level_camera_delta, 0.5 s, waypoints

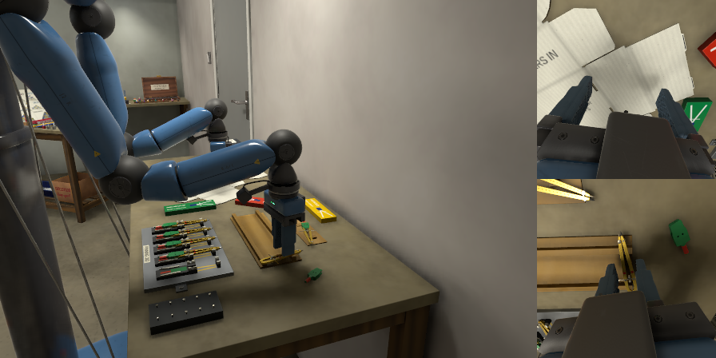R 28 399 734, 0 100 0, 47 0 -88, 28. L -174 383 1216, 0 100 0, 13 0 -99, 94. Base. Camera 441, 0 31 95, 100 2 0

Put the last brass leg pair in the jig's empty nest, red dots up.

R500514500 L500500500 B500500500
